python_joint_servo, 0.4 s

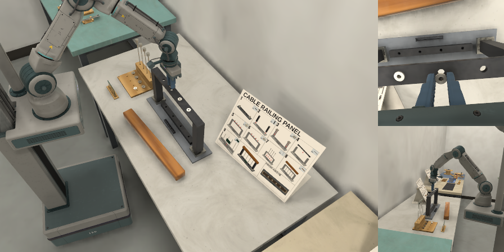R joints -19 39 -37 96 27 54 -42, 592 -66 252, 0 0 -100, -23 97 0, 18. Torso joints 603. Base. Camera 350 -1079 1220, 19 60 -77, 95 -31 0
arm.servo_j([-0.326, 0.675, -0.639, 1.675, 0.477, 0.948, -0.725])
arm.gripper.move(0.018)
torso.move(0.603)
base.move(0.000, 0.000, 0.000)

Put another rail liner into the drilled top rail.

arm.servo_j([-0.317, 0.679, -0.627, 1.690, 0.491, 0.920, -0.739])
arm.gripper.move(0.012)
